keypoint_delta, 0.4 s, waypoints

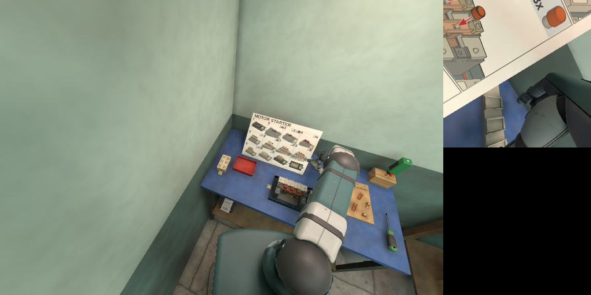R 637 907 601, 25 97 -7, 34 -2 94, 62, tips 15 -7 124, 16 97 126, 6 43 74. Base. Camera 956, 0 78 63, 100 0 0

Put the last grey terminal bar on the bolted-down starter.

R525506486459507542464508480t501521486i500484486m500500501 B500500500
